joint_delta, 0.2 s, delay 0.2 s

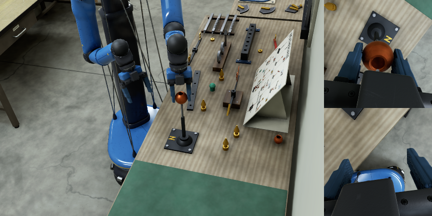R joints -7 -13 139 0 -101 7, 405 -173 164, 42 6 -91, 3 -100 -5, 94. L joints -30 46 74 0 -108 -1, 624 -93 252, 18 -10 -98, -51 -86 0, 50. Torso joints 667. Base. Camera 1598 -684 1214, -67 34 -66, 53 85 -9

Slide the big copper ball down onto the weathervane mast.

L500466456500579500495 B500500500
